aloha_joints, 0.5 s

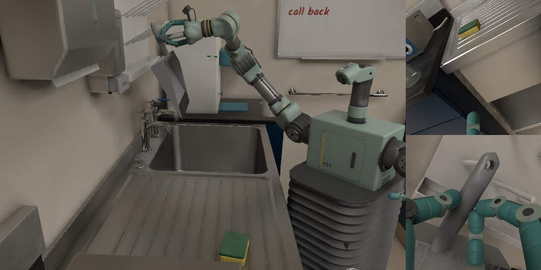R joints 162 46 -121 82 -159 108 -72, 499 -526 512, 66 -73 -17, -73 -68 9, 13, tips 0 -23 145, 5 8 142, -7 8 143. L joints 9 33 62 143 -103 109 -131, 317 305 110, 71 -70 -7, -70 -71 -1, 142, tips 0 82 147, 71 -41 147, -71 -41 147. Torso joints 209. Camera 1189 531 601, -60 -72 -35, -77 64 0
[0.161, 0.579, 1.090, 2.489, -1.801, 1.898, -2.293, 1.00, 0.000, 0.082, 0.147, 0.071, -0.041, 0.147, -0.071, -0.041, 0.147, 2.819, 0.809, -2.106, 1.427, -2.776, 1.878, -1.250, 0.09, 0.000, -0.023, 0.145, 0.005, 0.008, 0.142, -0.007, 0.008, 0.143, 0.209]

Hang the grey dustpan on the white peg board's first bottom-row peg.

[0.161, 0.579, 1.090, 2.489, -1.801, 1.898, -2.293, 1.00, 0.000, 0.082, 0.147, 0.071, -0.041, 0.147, -0.071, -0.041, 0.147, 2.800, 0.819, -2.100, 1.414, -2.777, 1.854, -1.243, 0.11, 0.000, 0.013, 0.121, 0.004, -0.016, 0.133, 0.001, -0.017, 0.129, 0.209]
